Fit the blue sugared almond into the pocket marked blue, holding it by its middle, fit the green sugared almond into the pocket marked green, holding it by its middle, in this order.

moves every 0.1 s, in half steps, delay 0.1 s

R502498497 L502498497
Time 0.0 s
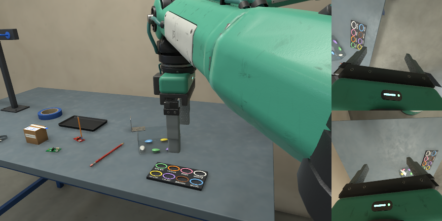C521 R565547470501600501478501402110e657478479 L507555360501600499478499402110e532512271

R501498498
R503496502502502501500
R505494511500506503500
R508492520499510504500
R509490529501514506500
R511488537503518507500
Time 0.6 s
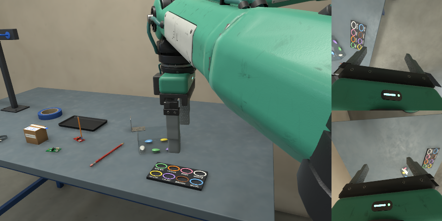C521 R566546473499600500474500403110e659480480 L507555360501600499478499402110e532512271

R513488544501522508500
R517490549501526508500e528532512
R520492555500528510500e529542515
R521494561500530510500e531546515
R522498562499534512500
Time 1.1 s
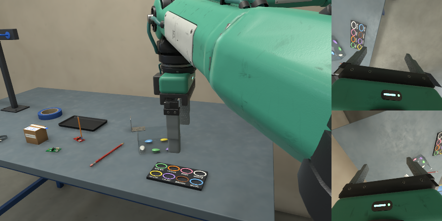C521 R569544486491600502454498411110e668488483 L507555360501600499478499402110e532512271

R522504562498536510500
R521510561495538511500
R519518560495540511500e518568513
R514524556493540510500e511578512
R508530552491540509500e500576510
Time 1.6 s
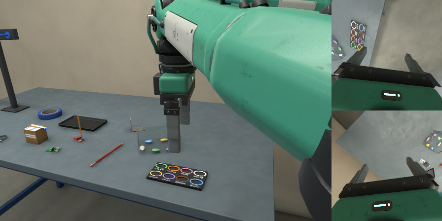C521 R575547505481598503425487436110e676510487 L507555360501600499478499402110e532512271

R503538544490540508500e493578510
R493542534489538509500e484580506
R482542526490536508500e472580505
R471546517489536505500e457586502
R455540505487534505500e440586499
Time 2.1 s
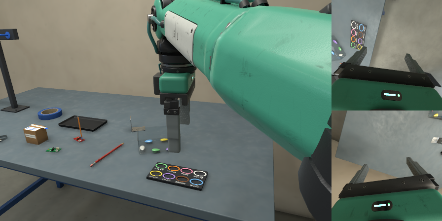C521 R573557516475597501409477465110e673527489 L507555360501600499478499402110e532512271

R443540494488532504500e427580496
R430532485489530502500e415570492
R418522474490526503500e406560488
R409512466492524501500e399546483
R403504457493522500500e393534479
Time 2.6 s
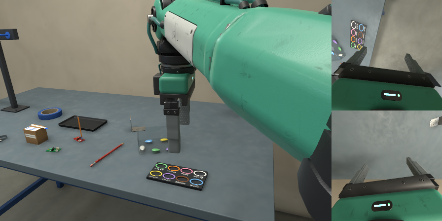C521 R555568514472596498404472497110e654546487 L507555360501600499478499402110e532512271

R401492450496520499500e391520475
R396484442498516499500e390504472
R397480435501510498500e386496467
R397480428502506497500e390488462
R400486420502500494500e393478457
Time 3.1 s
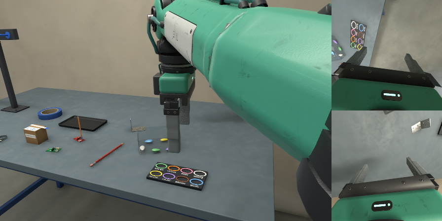C521 R527567501473596499405474514110e625550481 L507555360501600499478499402110e532512271

R404492414502492490500e395468451
R412502409502484487500e399464446
R423506414505480486500e407460445
R436508421505478486500e419458445
R448504432506478487500e427458447
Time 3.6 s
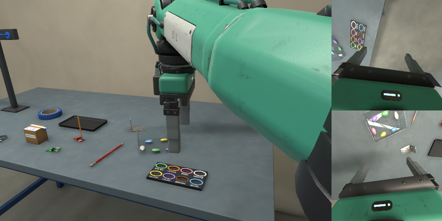C521 R499567476486599499401486502110e594539465 L507555360501600499478499402110e532511271

R457502443508480489500e437464446
R466496454507484490500e448462452
R473492462509488491500e456464455
R477488470509490494500e461470458
R484486474506490495500e466474462
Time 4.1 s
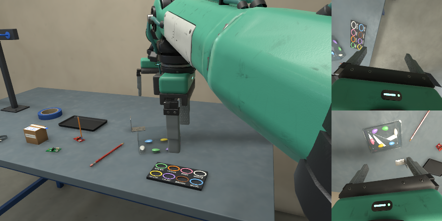C521 R489567464496600504401496487110e583531456 L507555360501600499478499402110e532511271

R488486482505494496500e470476467
R490488486504496498500e478478472
R497492490504496498500
R502494494
hold
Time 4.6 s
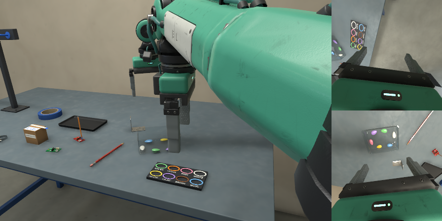C521 R485564460499600508402501481110e578525450 L507555360501600499478499402110e532511271

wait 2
R502498497
R502500497 L501502498
R502512497e492514490 L501512498e499518504
R502528497e494530491 L502528497e499532504
R502544497e494542491 L502544497e500546503
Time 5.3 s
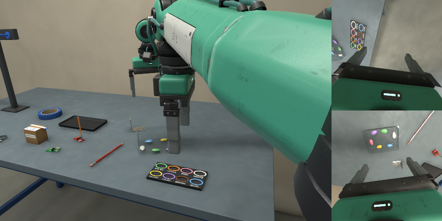C521 R485565460499600508402501481110e577526450 L507557360501600499478499402110e532513271

R501550498e494548491 L501552498e500552503
R504548498e494548491 L501550498e499552504
R505540496e494542491 L502540497e499546504
R504532498e494536491 L504532498e499540504
R502530497e492534490 L502532497e499538504
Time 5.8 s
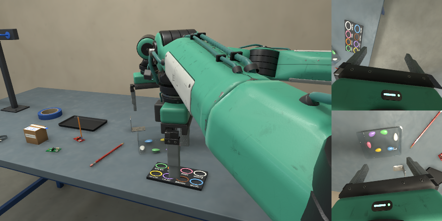C521 R485579460499600508402501481110e578539450 L507570360501600499478499402110e531525271

R502526497e491532489 L501526498e501534506
R502514497e492520490 L501514498e501524506
hold
hold
hold
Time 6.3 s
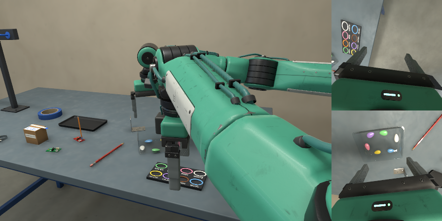C521 R485584460499600509402501481110e578545450 L507575360501600499478499402110e532531271

hold
R502514494500500500460
R504528488500500500460
R504536488497502500460
R504538488497502500462
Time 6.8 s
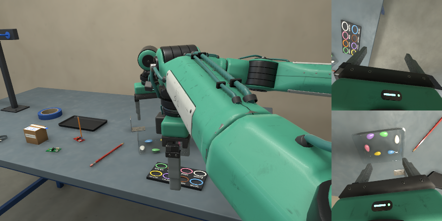C521 R485588459499600508402501481076e578547450 L507575360501600499478499402110e532532271

R502540490497500500500
R500538490497500500500
R499538492
R496540492497500500500
R492540494496500499500
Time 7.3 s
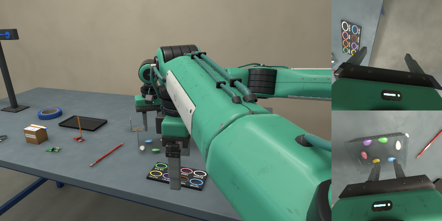C521 R484600457499600506402500481038e578554449 L507575360501600499478499402110e532532271

R492538497
R493532495
R495524497500500500500 L502498497
R498512499
hold
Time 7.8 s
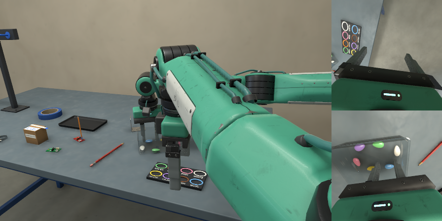C521 R482609457500600503402501482038e575557445 L507575360501600499478499402110e532532271

hold
hold
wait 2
R506494495
hold
hold
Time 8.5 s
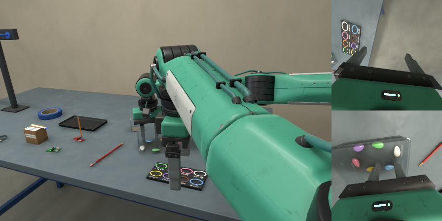C521 R482609456500600504402500481038e575557445 L507575360501600499478499402110e532532271

hold
R502498497500500500497
R505500496500500500496
R505502496
R505506496500500500497
R504508498
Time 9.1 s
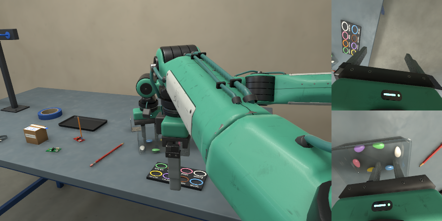C521 R482610456500600504402501482034e576558446 L507575360501600499478499402110e532532271

R504508498500500500497
R504508498
R504510498
R502510497
R504498498
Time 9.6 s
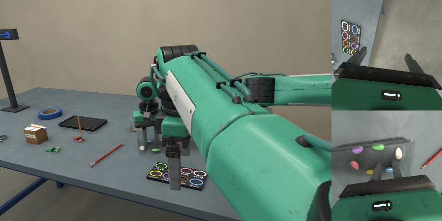C521 R483613456500600503402501481028e576559445 L507575360501600499478499402110e532532271

hold
hold
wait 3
R502496497
R501496498
R500494503
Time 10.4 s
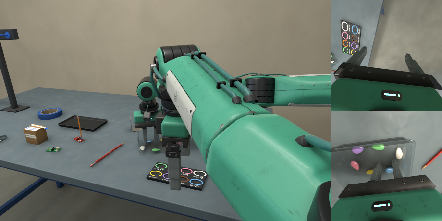C521 R483613456500600503402501481028e576559445 L507575360501600499478499402110e532532271

R499494509
R498496513
R498496513
R501496513
R507496507
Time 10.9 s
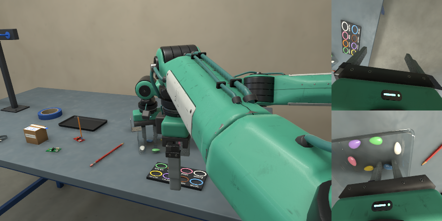C521 R482612459500600503402501481028e574558443 L507575360501600499478499402110e532532271

R514496500502500501497
R516498499
R511500498
R507500497498500499497
R502498497
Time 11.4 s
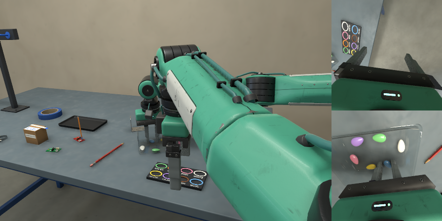C521 R484612461500600504402500481022e577559447 L507575360501600499478499402110e532532271

R502496497500500500497
hold
R504498498500500500497
hold
hold
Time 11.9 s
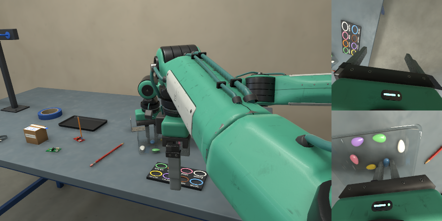C521 R484612460500600503402501481018e576559446 L507575360501600499478499402110e532532271

R504498498502500501496
R504494498502500501509
R503474495
R504448488
R514420473500494500500
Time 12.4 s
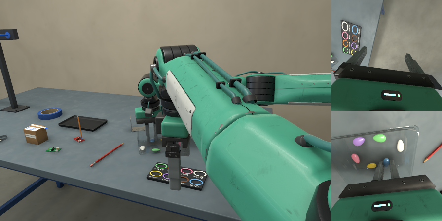C521 R484609460500600504402500481018e577558447 L507575360501600499478499402110e532532271

R525406454498486499500
R543430425498468499500e524490532
R558468399498448499500
R567490386498434496500
R569498384498426496500
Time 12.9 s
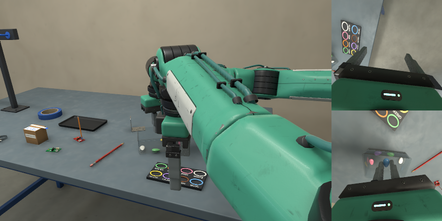C521 R493593441499600503412500453018e583556456 L507575360501600499478499402110e532532271

R567498383497420498500
R567502386497420498500
R566516388497424498500e501520496
R562534394498432499500e497524490
R550550411498446499500e496530488
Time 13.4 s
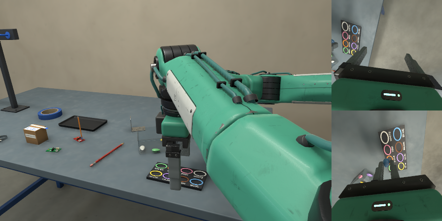C521 R511596411499600501464500407018e588562459 L507575360501600499478499402110e532532271

R537556433498462499500e498530489
R525544457498480499500
R517528473
R510512485
R505504493
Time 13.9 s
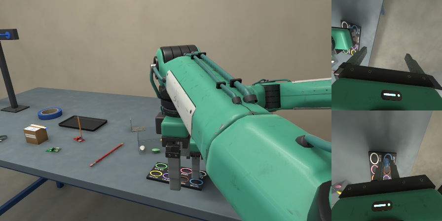C521 R518607398500600500487500401018e588568457 L507575360501600499478499402110e532532271

hold
hold
hold
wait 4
R500508497
R496518495500498500500
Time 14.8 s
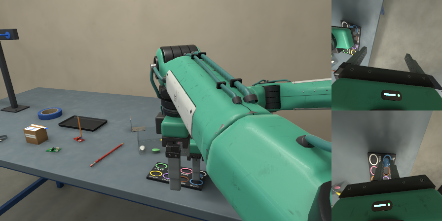C521 R518607398500600499487499401018e588569457 L507575360501600499478499402110e532532271

R498518496
R500510497500500500510
R501504498500500500509
hold
hold
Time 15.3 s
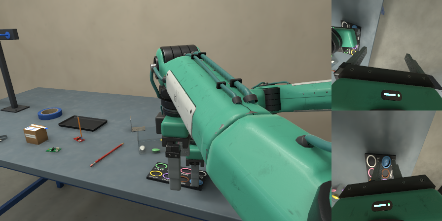C521 R518611397500600499488499401027e588570456 L507575360501600499478499402110e532532271

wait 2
R495484511500498500511
R488466524500490500500
R480442542499466502500
R474428555499440502500
R467434565500424503500
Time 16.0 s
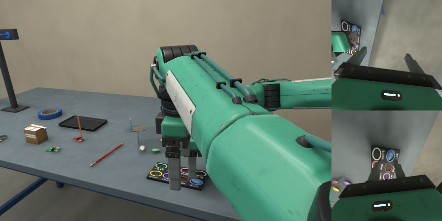C521 R515605403500600499500499400038e588566458 L507575360501600499478499402110e532532271

R463450570500414503500
R461470573499410502500e493464503
R461488570499410502500e493470500
R461494573499410504500
R460496575501412506500
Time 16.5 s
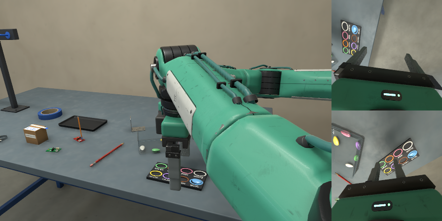C521 R503594424501600497577497437038e587555460 L507575360501600499478499402110e532532271

R458498578501412506500
R455502581499414504500
R452518579500422503500
R453538570502438504500
R464554538502464504500
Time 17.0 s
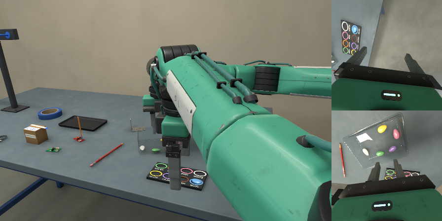C521 R492595444501600495600499503038e583552456 L507575360501600499478499402110e532532271

R481562506
R491552491502498501500e488516479
R497532490e491512484
R502512494e492508490
hold
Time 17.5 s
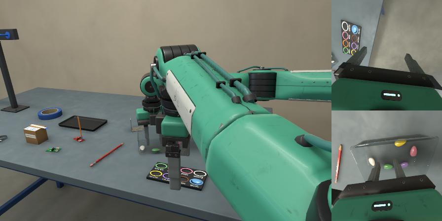C521 R486608449501600496598500519038e580556451 L507575360501600499478499402110e532531271

R501498498
hold
R502498497500500500497
R500500497500500500496
R495504497502502501500
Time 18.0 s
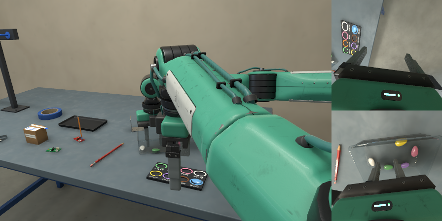C521 R486609449501600496598500519034e579556451 L507575360501600499478499402110e532532271

R495506497502502501497
R498506496
R501508496500500500497
R501508496
R502508497
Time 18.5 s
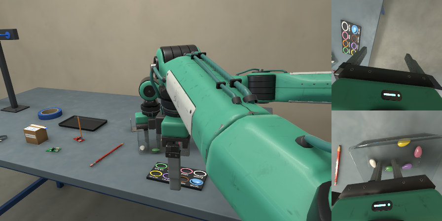C521 R485612448501600497598500518028e578557449 L507575360501600499478499402110e532532271

R502508497
R504498498
hold
R501498498
hold
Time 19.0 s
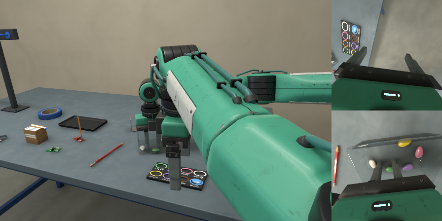C521 R485613448501600497598500519028e578558449 L507575360501600499478499402110e532532271

hold
hold
R502496497
R505494493
R506494487
R508496481
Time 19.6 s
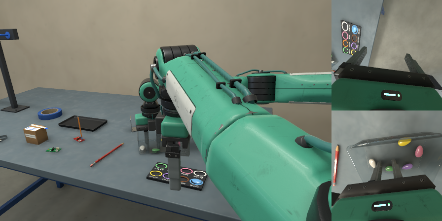C521 R485612447501600497598500518028e578557449 L507575360501600499478499402110e532532271

R507496480
R505496482
R498496489
R492498494500500500497
R491498496
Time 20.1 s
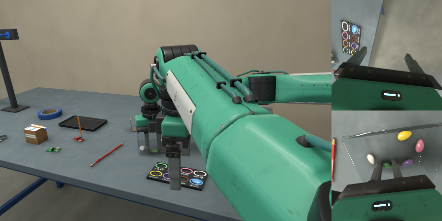C521 R485612444501600497598500518028e579558450 L507575360501600499478499402110e532532271

R495500497
R501498498500500500497
R503498500
R501498498500500500497
hold
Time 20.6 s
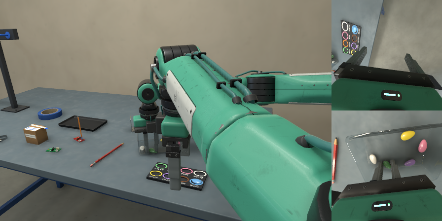C521 R484613444501600496598500518020e577558447 L507575360501600499478499402110e532532271

R502496497502500501497
hold
hold
R503498500500500500496
R503494500500500500509
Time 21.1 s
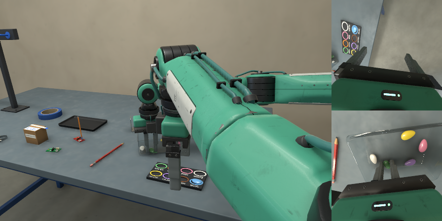C521 R484612444501600497598500519018e577558447 L507575360501600499478499402110e532532271

R503476500
R503454502
R505424503500496500500
R508404496500490500500
R518418457502470501500
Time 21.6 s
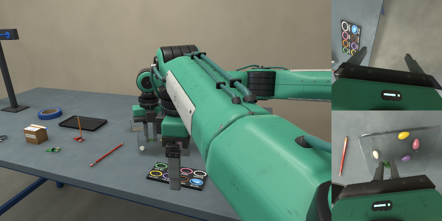C521 R484600445501600497598500521018e577554448 L507575360501600499478499402110e532532271

R528452417503450502500e506486509
R534498402503438502500
R531534407502436501500
R524560431501446498500
R515566457501462498500
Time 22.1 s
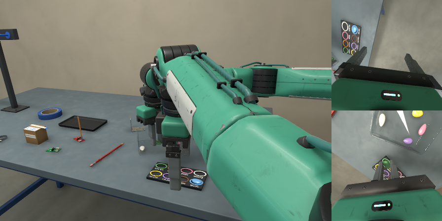C521 R491599423500600499574500568018e579554451 L507575360501600499478499402110e532532271

R509552477500480500500
R505532486500492503500
R505512493
R502502497500500500500
hold
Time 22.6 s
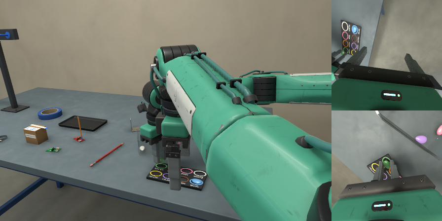C521 R492607419500600500567500574018e580559451 L507575360501600499478499402110e532532271

hold
R502506497500502500500
R501514496500504500500
R501516496500504500500
R501512496502502501510
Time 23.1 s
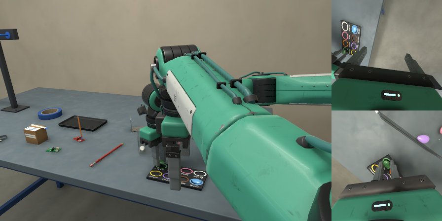C521 R492610419500600499569500573018e579560450 L507575360501600499478499402110e532532271

R501506498502500501509
R501500498500500500500
hold
hold
hold
R503474500
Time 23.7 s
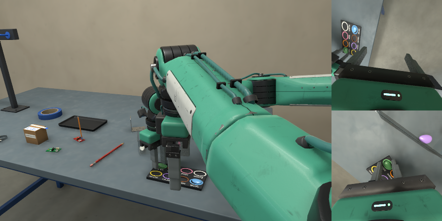C521 R492611419500600500569500573027e579560450 L507575360501600499478499402110e532532271

R504448498e494474498
R504422498e494462498
R503410500500500500523e489454495
R503418500
R504442498
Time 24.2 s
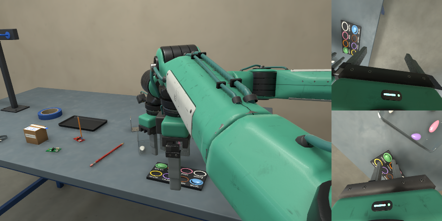C521 R492596419500600499569500573028e579553451 L507575360501600499478499402110e532532271

R501468498
R501490498
hold
hold
hold
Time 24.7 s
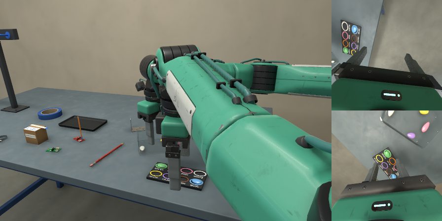C521 R492589419500600499569500572050e578549450 L507575360501600499478499402110e532532271

hold
hold
hold
hold
hold
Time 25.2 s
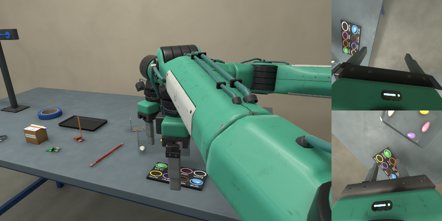C521 R492589419500600499569500572050e578549450 L507575360501600499478499402110e532532271

done
